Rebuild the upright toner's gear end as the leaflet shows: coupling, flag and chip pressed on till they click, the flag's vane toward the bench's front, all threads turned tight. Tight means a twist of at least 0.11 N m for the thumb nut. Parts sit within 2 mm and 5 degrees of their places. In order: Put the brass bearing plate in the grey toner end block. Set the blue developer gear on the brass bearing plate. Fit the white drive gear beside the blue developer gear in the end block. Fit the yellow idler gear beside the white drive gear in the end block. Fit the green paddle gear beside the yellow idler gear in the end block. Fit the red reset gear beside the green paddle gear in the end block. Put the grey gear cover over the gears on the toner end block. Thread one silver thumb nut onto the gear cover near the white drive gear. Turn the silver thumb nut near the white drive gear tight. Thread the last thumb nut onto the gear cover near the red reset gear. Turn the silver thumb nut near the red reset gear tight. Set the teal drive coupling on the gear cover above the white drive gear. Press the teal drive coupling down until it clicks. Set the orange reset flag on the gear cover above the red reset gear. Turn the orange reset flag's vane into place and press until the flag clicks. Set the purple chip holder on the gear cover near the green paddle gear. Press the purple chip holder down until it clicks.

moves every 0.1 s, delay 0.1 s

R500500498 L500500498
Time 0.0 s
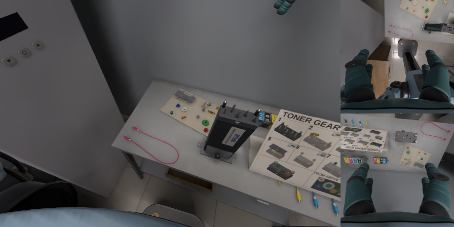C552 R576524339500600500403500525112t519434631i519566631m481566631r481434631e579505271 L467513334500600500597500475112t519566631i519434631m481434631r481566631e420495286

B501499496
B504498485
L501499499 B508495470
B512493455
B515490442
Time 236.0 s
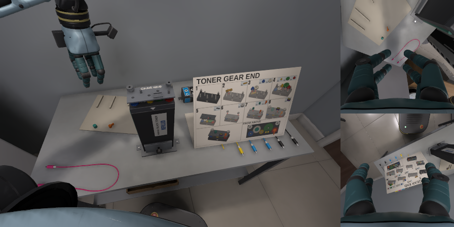C552 R581523292500600500403500525112t519434631i519566631m481566631r481434631e611504232 L442568336485598487563499423025t518521631i519479631m481479631r481521631e396525293

L458575506502500499500
L460577505502499499500
L461577505
L461576505502499499500
L461576505502500499500
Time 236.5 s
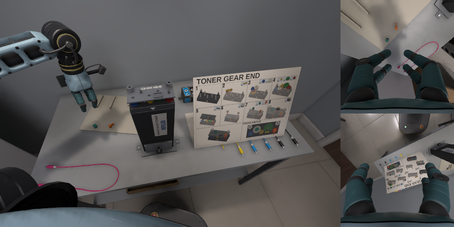C552 R581523292500600500403500525112t519434631i519566631m481566631r481434631e611504232 L424600339488599488564499423025t518521631i519479631m481479631r481521631e386542285

L463573504503500499500
Re500500500 L468568503503500499500e497517495
L478553502e500513500
L488538500
L496521500
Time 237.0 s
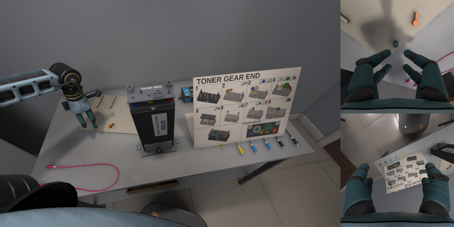C552 R581523292500600500403500525112t519434631i519566631m481566631r481434631e611504232 L411629341490599490564499424025t518521631i519479631m481479631r481521631e384549282

L499511499
hold
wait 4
L501499499
L502499499
hold
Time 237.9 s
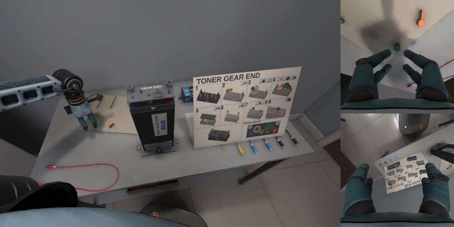C552 R581523292500600500403500525112t519434631i519566631m481566631r481434631e611504232 L410633341489599491564500423025t518521631i519479631m481479631r481521631e384550283

hold
hold
L499506498
L498513498
L498518497
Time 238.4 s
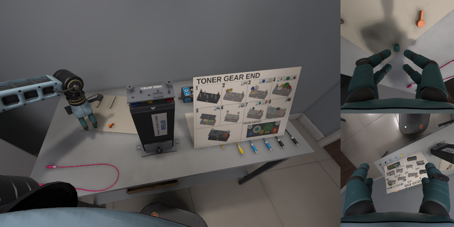C552 R581523292500600500403500525112t519434631i519566631m481566631r481434631e611504232 L411635341489599491564500424025t518521631i519479631m481479631r481521631e384550283

L499517498
L499511498
hold
hold
Lt500496500i500506500m500505500r500495500
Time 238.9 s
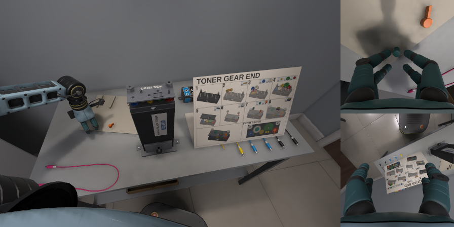C552 R581523292500600500403500525112t519434631i519566631m481566631r481434631e611504232 L410640341489599491564500423025t518521631i519479631m481479631r481521631e385551284

hold
Lt500496500i500506500m500505500r500495500
Lt500496500i500506500m500505500r500495500
Lt500496500i500506500m500505500r500495500
Lt500501500i500501499m500505500r500495500
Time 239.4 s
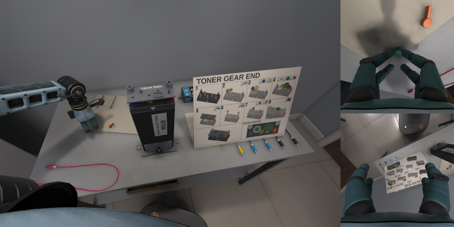C552 R581523292500600500403500525112t519434631i519566631m481566631r481434631e611504232 L410640341489599491564500423014t518516631i519486632m481485631r481515631e385551284

Lt500501500i500501499m500505500r500495500
Lm500505500r500495500
Lm500505500r500495500
Lm500505500r500495500
Lt500497499i500505498m500503498r500497498
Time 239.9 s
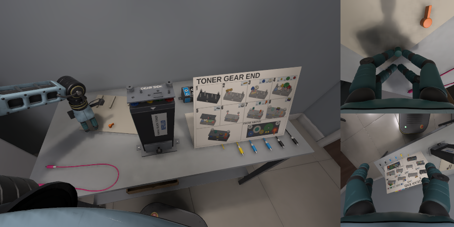C552 R581523292500600500403500525112t519434631i519566631m481566631r481434631e611504232 L410639341489599491564500423014t518517631i519486631m481493631r481507631e385551284

Lt500494498i500510496m500507496r500493496
Lt500491496i500514494m500511493r500488493
hold
Lt500492497
Lm500510495r500490495
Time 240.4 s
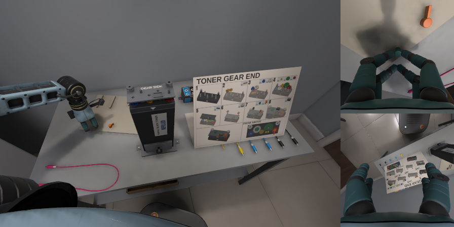C552 R581523292500600500403500525112t519434631i519566631m481566631r481434631e611504232 L410640341489599491564500423011t518515630i519488631m481494630r481505630e385551284

Lt500495499i500509497m500507497r500494497
Lt500498500i500506498m500503499r500497499
hold
Lt500497499
L500498499t500496499i500505498
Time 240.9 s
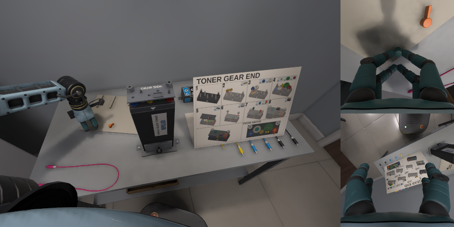C552 R581523292500600500403500525112t519434631i519566631m481566631r481434631e611504232 L410640341489599491564500423012t518516631i519488631m481494630r481506630e385551284

L501489499
L501477499
L506463498500496500500
L512453496500492500500t500496499i500507498m500505498r500495498
L523443492500485500500t500495498i500509497m500507497r500493497
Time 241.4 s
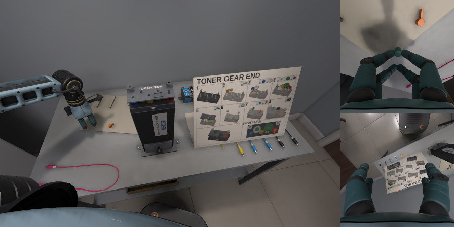C552 R581523292500600500403500525112t519434631i519566631m481566631r481434631e611504232 L411631341490599491566500425012t518516631i519488631m481494630r481506630e384551282

L533436489499479500500t500494498i500510496m500508497r500492496
L540432487499474500500t500493498i500511496m500509496r500491496
L542430486499473500500t500492497i500512495m500510495r500490495
L543429486499472500500i500513494m500511495r500489495
L543428486499472500500
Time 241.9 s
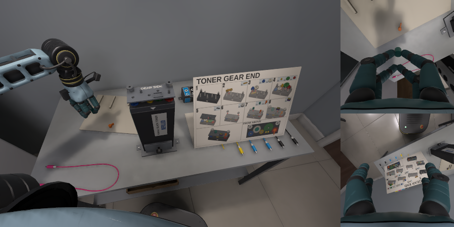C552 R581523292500600500403500525112t519434631i519566631m481566631r481434631e611504232 L426604336493599489586500450011t518515631i519488631m481494630r481506630e383548281

L543428485498472500500e513475520
L543429485498472500500
L542429485499472500500
L543429485499472500500
L546431485499469499500
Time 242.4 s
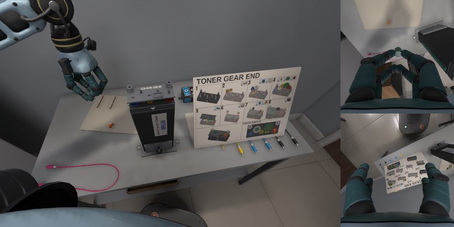C552 R581523292500600500403500525112t519434631i519566631m481566631r481434631e611504232 L444573331498599487599500489011t518515630i519488631m481494630r481506630e388539288

L551437483499467499500
L560452480499468499500e532463520
L569470477499471499500e535465519
L571489476499474499500e536470518
L566503477499476499500e534477516
